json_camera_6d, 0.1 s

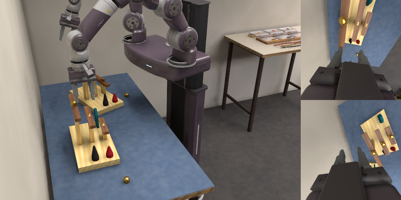R -444 -323 1602, -33 83 45, 91 15 39, 40. L -252 -11 1170, 1 88 48, 94 -17 29, 50. Base. Camera 845, -1 -88 -48
{"right": {"position": [-0.444, -0.323, 1.602], "rotation": [-0.251, -0.540, 0.803, 0.909, 0.155, 0.388], "gripper": 0.040}, "left": {"position": [-0.252, -0.011, 1.170], "rotation": [-0.337, -0.452, 0.826, 0.941, -0.171, 0.291], "gripper": 0.050}, "base": [0.000, 0.000, 0.000]}

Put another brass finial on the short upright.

{"right": {"position": [-0.444, -0.323, 1.602], "rotation": [-0.251, -0.541, 0.803, 0.909, 0.155, 0.388], "gripper": 0.040}, "left": {"position": [-0.239, 0.000, 1.162], "rotation": [-0.555, -0.398, 0.731, 0.832, -0.275, 0.482], "gripper": 0.050}, "base": [0.000, 0.000, 0.000]}
